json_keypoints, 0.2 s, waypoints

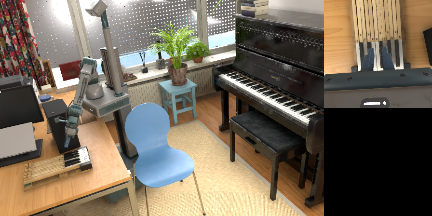R 516 477 164, 44 -15 -88, -33 -94 0, 16. Base. Camera 914 2011 1039, -54 -72 -44, -76 64 -12
{"arm": {"points": [463.0, 495.5, 269.9, 522.0, 494.4, 163.8, 510.1, 460.1, 163.8]}, "base": [0.0, 0.0, 0.000]}

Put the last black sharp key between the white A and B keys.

{"arm": {"points": [461.9, 498.2, 269.8, 521.1, 495.7, 163.9, 508.8, 461.5, 164.1]}, "base": [0.9, 0.0, 0.000]}
